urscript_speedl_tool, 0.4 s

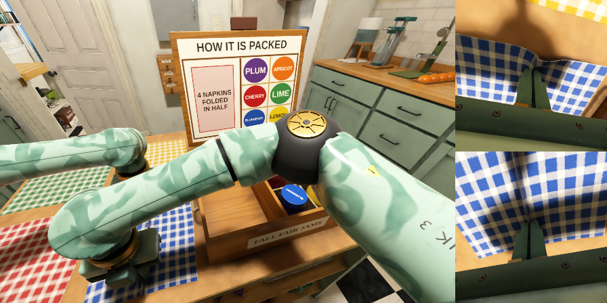R -179 423 128, 0 100 1, 96 0 27, 2. L -221 423 292, -1 100 1, 96 1 27, 2. Base. Head 0 38. Camera 436, 0 62 79, 100 0 0

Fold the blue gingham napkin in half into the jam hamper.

speedl(in_tool([0.001, 0.001, -0.060, 0.00, 0.00, 0.00]), a=5) # right
rq_move(255) # right
speedl(in_tool([0.001, -0.001, -0.059, 0.00, 0.00, 0.00]), a=5) # left
rq_move(255) # left
set_base([0.000, 0.000, 0.000])
set_head([0.00, 0.00])
